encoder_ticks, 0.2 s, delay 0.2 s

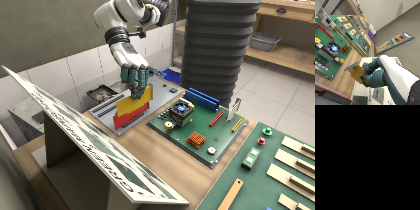R joints 30 18 80 49 -68 -62, 619 -278 138, 37 0 -93, 57 79 22, 0, tips 15 43 123, 24 52 126, 6 52 125, -10 42 56, -22 42 51. Torso joints 440. Base. Camera 1031 -155 441, -77 -11 -62, -15 99 1
2387,2247,2956,2603,1271,1342,0,15,43,123,24,52,126,6,52,125,-10,42,56,-22,42,51,440,0,0,2048

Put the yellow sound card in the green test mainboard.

2387,2251,2953,2608,1275,1345,0,25,91,84,15,21,107,3,24,105,-11,43,56,-21,41,51,440,-33,82,2154
